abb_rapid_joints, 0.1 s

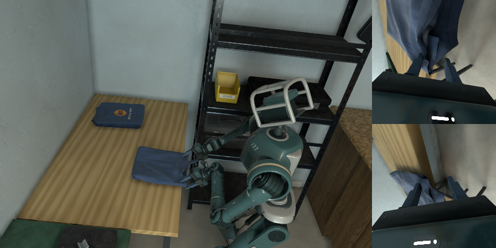R joints 7 59 -43 119 4 -46 -30, 452 -264 793, 75 10 -66, -65 -9 -76, 64. L joints 30 4 -78 98 -20 -96 -8, 423 -39 798, 76 12 -64, -63 -9 -77, 49. Torso joints 391. Base. Camera 296 1195 2025, 11 -83 -55, -98 -19 9
T_ROB_R: MoveAbsJ [6.9,59.0,-42.6,118.6,4.5,-46.0,-30.2], vmax, fine, tool0;
T_ROB_R: g_MoveTo 63.8;
T_ROB_L: MoveAbsJ [30.3,3.9,-77.7,97.5,-19.7,-96.1,-7.8], vmax, fine, tool0;
T_ROB_L: g_MoveTo 49.0;
Set_torso [390.7];
Set_base [0.0,0.0,0.0];

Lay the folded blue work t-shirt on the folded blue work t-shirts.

T_ROB_R: MoveAbsJ [8.1,58.9,-42.8,118.7,5.5,-46.9,-31.1], vmax, fine, tool0;
T_ROB_R: g_MoveTo 60.4;
T_ROB_L: MoveAbsJ [30.7,3.8,-77.4,97.6,-19.4,-96.2,-8.2], vmax, fine, tool0;
T_ROB_L: g_MoveTo 46.0;
Set_base [0.1,-0.1,0.0];
